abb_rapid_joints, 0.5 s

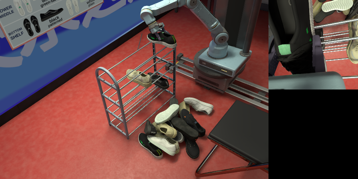R joints 45 33 17 68 -20 120 21, 530 -227 665, 1 56 -83, 100 -4 -1, 58. Torso joints 9. Base. Camera 1731 731 1593, -50 -54 -67, -66 74 -10
MoveAbsJ [45.0,33.1,16.7,67.7,-19.9,119.8,21.4], vmax, fine, tool0;
g_MoveTo 58.1;
Set_torso [8.8];
Set_base [0.0,0.0,0.0];

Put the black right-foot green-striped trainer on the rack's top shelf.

MoveAbsJ [47.1,37.7,16.0,66.1,-20.5,119.2,18.1], vmax, fine, tool0;
g_MoveTo 49.1;
